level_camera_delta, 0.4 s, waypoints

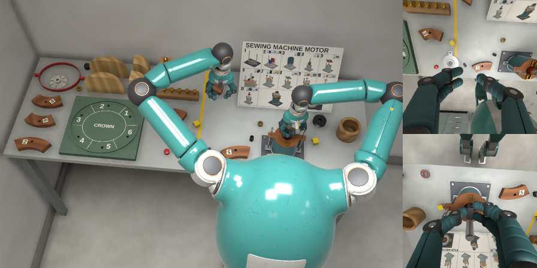R 327 1459 910, 0 100 0, -100 0 0, 7, tips 0 -12 145, 12 13 146, -12 12 146. L 57 1361 1016, -1 100 1, 99 1 -10, 24, tips 0 21 145, 12 -20 147, -12 -20 147. Base. Camera 1668, -1 85 53, 100 1 0

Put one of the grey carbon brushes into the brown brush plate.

R500542500500500500493t500507497i500495498m500495498 L500500500499500500501t500500500i500500500m500500500 B500501500
